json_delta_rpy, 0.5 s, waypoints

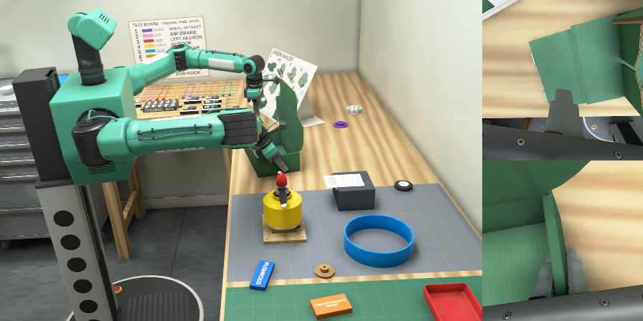R 644 -5 25, 53 3 -85, 6 -100 0, 12. L 608 332 108, 0 1 -100, -35 -94 -1, 0. Base. Camera 346 -1496 809, 9 89 -44, 99 -13 -7

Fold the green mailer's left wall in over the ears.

{"right": {"position": {"x": 1.7, "y": 0.7, "z": -9.3}, "rotation": {"roll": -0.2, "pitch": -1.0, "yaw": -0.5}}, "left": {"position": {"x": -1.8, "y": 41.0, "z": -9.0}, "rotation": {"roll": -0.1, "pitch": 0.1, "yaw": 20.0}}}
